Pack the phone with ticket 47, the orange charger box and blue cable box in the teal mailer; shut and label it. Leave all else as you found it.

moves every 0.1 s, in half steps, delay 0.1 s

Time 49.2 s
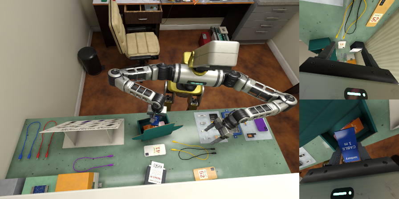C562 R518724328499600493400500502049e456670366 L593716297447578468509468406082e691674336

R546576490500452498500
R526548493500470500500
hold
hold
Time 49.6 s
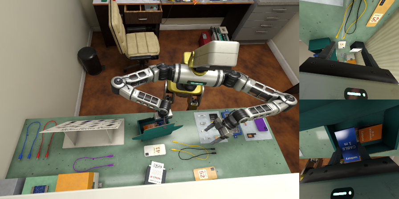C562 R526737327501600494403500474049e459672358 L593716297447578468509468406082e691674336

R500498500
R500506500
R500534498
R500564496
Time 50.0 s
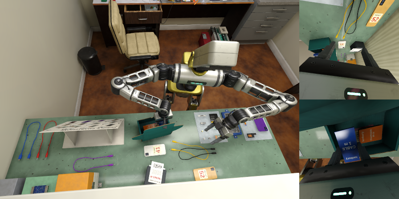C562 R526739327502600493403500474049e459674358 L593716297447578468509468406082e691674336

R500578496
R500576498498500498500e506528488
R502558500
R500538500
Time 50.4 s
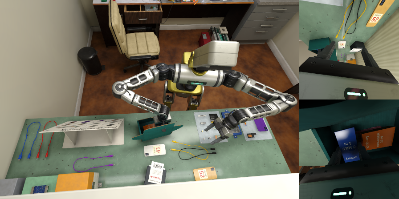C562 R526755326502600493403500475049e461680354 L593716297447578468509468406082e691674336

R500518500
hold
hold
R500500500500500500509
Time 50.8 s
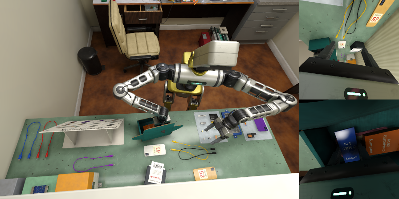C562 R526758326502600493403500475049e461681354 L593716297447578468509468406082e691674336

hold
hold
hold
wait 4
R500484500
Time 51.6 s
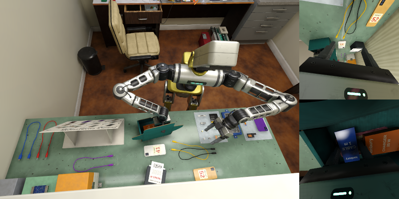C562 R526758326502600493403500475058e461681354 L593716297447578468509468406082e691674336

R500452500
R500422500500502500500
R500406500502504500500
R502402500502510500500
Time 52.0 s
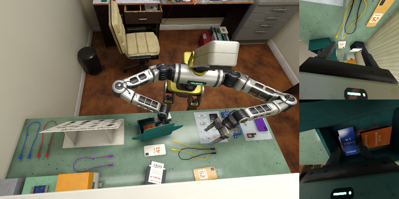C562 R526743326502600493403500476058e459675357 L593716297447578468509468406082e691674336

R502400498502516498500e501456514
R502400496504522498500e502454512
R500400494504526498500e506458510
R500400492504528496500e506462510
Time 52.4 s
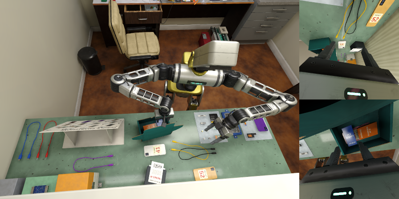C562 R526721325503600494400502492058e460666360 L593716297447578468509468406082e691675336

R496400492504528496500e510462508
R491402486506530498500e510462506
R491404478506532496500
R489412464504536496500
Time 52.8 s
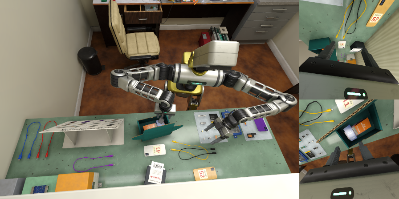C562 R525698322505600497401506515058e462658361 L593716297447578468509468406082e691675336

R488424446504538496500
R489434430506538496500
R493444420506540496500e541468466
R498462434504534496500e535474473
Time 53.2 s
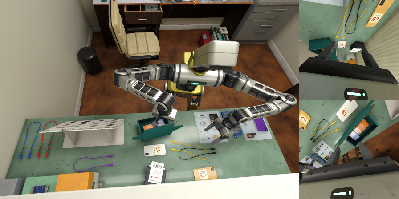C562 R523683308508600499411508544058e469651356 L593716297447578468509468406082e691675336

R499484468
hold
hold
hold
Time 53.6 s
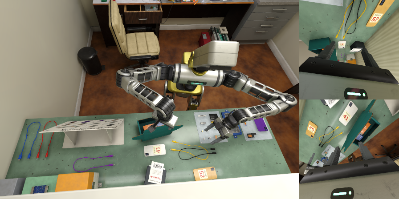C562 R523681304509600499414508550058e471650354 L593716297447578468509468406082e691675336

B500500502
B500500509
B499500519
R502500500 B498500530
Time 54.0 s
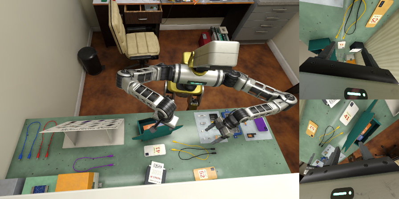C562 R525681302509600499412508548058e473650351 L596716297448578466512468406082e693675339

L502500500 B498500539
R502500500 B498500547
B498500555
R502500500 B497500562
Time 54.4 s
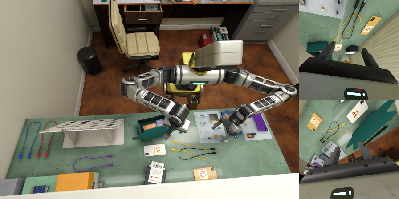C562 R540681296509600501407508535058e481650337 L611716302453578459525468409082e701675357

B497500567
B497500572
L502500500 B496499575
B496499577
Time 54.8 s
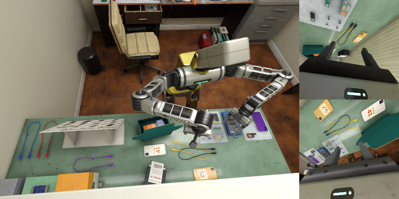C562 R564681292508600503401508513058e497650318 L632716312463578450545468417082e707675386

B496500578
B497500578
R502500500 L500500500 B497500576
B497500572
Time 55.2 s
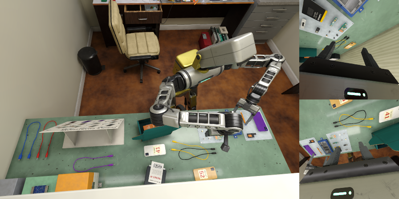C562 R591681293507600505401508489058e520650303 L652716329476578443563468430082e707675419

B497500567
B497500562
B497500556
R498500500 B498500548
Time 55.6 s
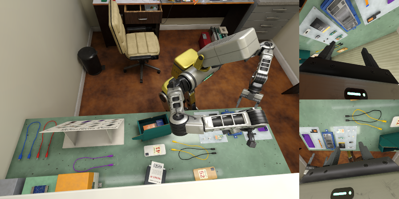C562 R612681298506600506405508470058e540650294 L664716346488578439576468443082e701675445

B498500540
L498500498 B498500530
B499500521
R498500498 B500499511
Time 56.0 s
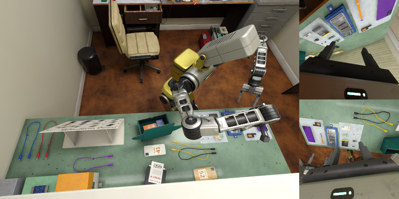C562 R622681303506600507408508461058e551650291 L669716355494578438581468451082e696675457

L500500498 B497499507
B488500515
B475500531
B462499547
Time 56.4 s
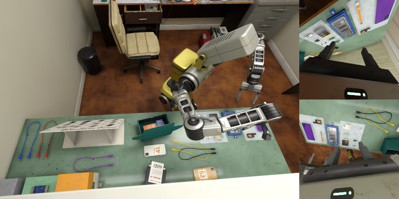C562 R624681311505600507411508454058e553650293 L667716366498579438584468457082e690674467

R498498504 L498498504 B453498558
B449497564
R500500502 L500500502 B449497565
B451497562
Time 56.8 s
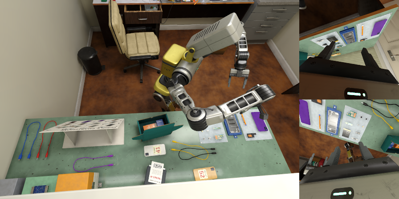C562 R624681332504600508421508440058e557650304 L657716395509578439590468472082e658675500

B457497554
R500500498 B467498542
B480499527
R504502496 L504502496 B492500510
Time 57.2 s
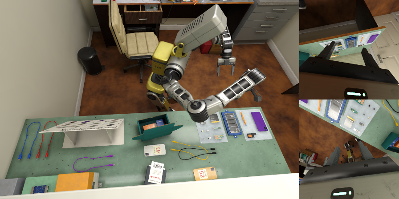C562 R621681349503600508429508430058e559650312 L645716415518578440593467485082e633675520

R502502496 L502502496 B493500492
B483500475
R494498498 L496498498 B469501459
B457502447
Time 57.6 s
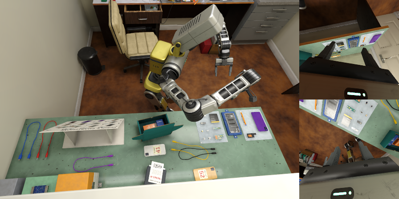C562 R609681346503600508425508435058e544650313 L638716410513579439592468478082e632675516

R496498500500502500500 B450503438
L498500500 B448503435
B450503436
B455503442
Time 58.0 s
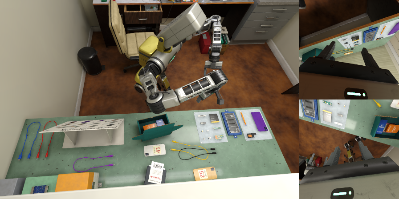C562 R570681344505600507413508451058e501650325 L612716402501578438586468461082e628675506

B463502452
B474501466
R504502500 B487500483
L504502500 B497500493
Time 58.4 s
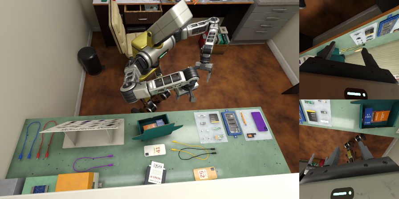C562 R549681347506600507408508461058e479650335 L597716399495578438581467452082e624675501

R506502500 B502500489
L502500500 B503500477
R498500498 B502500464
R496500498 L498500498 B501500454
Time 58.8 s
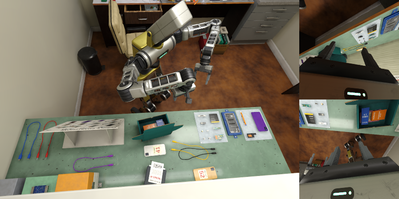C562 R544681344506600506406508467058e472650337 L595716393490578439578468446082e628675493

B501500445
B502500437
B502500431
L500500498 B502500427
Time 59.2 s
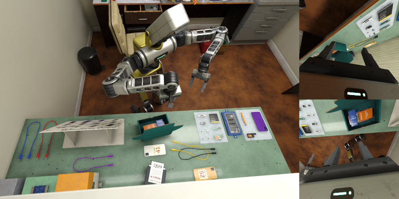C562 R523681338507600505401508486058e452650345 L583716377479578442566468432082e635675468

R498500500 B503499425
B503499425
B503500427
B503500430
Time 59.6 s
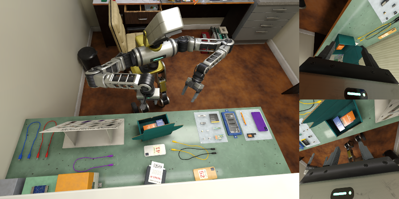C562 R497681336508600503401508509058e429650359 L564716360466579448549468419082e636675437

B502500435
B502500443
B502500451
R502500500 L502500502 B502500461
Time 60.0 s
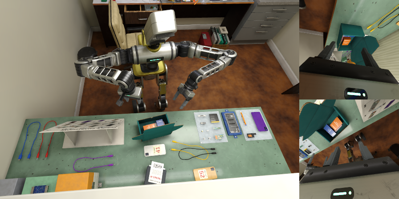C562 R477681339509600502404508527058e415650374 L547716350457579455533468411082e632675413

R502500500 B501500472
R502500500 B500500484
R504500500
L502500500
